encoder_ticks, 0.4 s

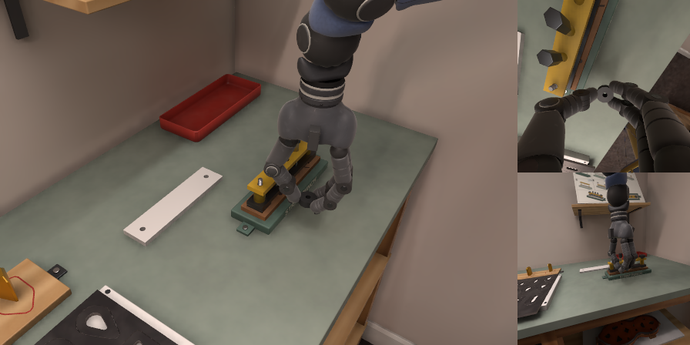R joints 140 38 -129 119 -68 31 -56, 655 -226 939, 0 0 -100, -76 -65 0, 16, tips 0 -21 175, 15 18 178, -15 18 177. Torso joints 464. Base. Camera 297 172 1403, 60 -50 -62, -61 -79 4
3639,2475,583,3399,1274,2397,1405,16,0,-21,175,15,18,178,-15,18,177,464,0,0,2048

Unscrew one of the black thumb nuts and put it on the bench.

3606,2514,575,3458,1288,2330,1490,2,0,-7,170,15,5,173,-15,5,172,464,0,0,2048
